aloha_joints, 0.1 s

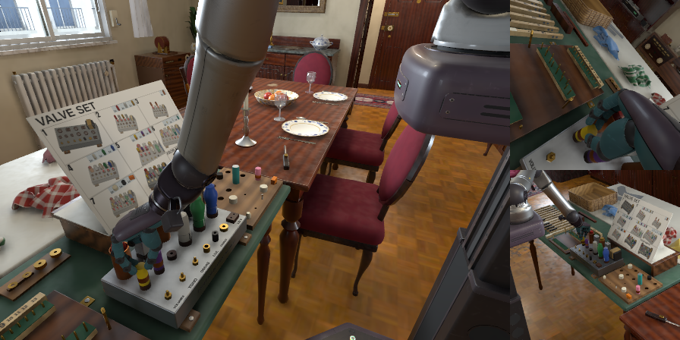R joints -51 88 -30 86 -23 -34 54, 534 264 125, 2 3 -100, 87 50 3, 12, tips 15 34 123, 24 59 125, 5 61 125, -10 43 56, -22 42 51. Torso joints 963. Base. Camera 183 541 558, 34 -81 -49, -92 -40 2
[-0.891, 1.536, -0.529, 1.505, -0.407, -0.586, 0.949, 0.12, 0.015, 0.034, 0.123, 0.024, 0.059, 0.125, 0.005, 0.061, 0.125, -0.010, 0.043, 0.056, -0.022, 0.042, 0.051, 0.963, 0.000, 0.000, 0.000]

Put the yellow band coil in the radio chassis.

[-0.890, 1.533, -0.530, 1.507, -0.409, -0.585, 0.950, 0.00, 0.017, 0.053, 0.117, 0.022, 0.050, 0.122, 0.005, 0.052, 0.121, -0.010, 0.043, 0.055, -0.021, 0.042, 0.051, 0.963, 0.000, 0.000, 0.000]
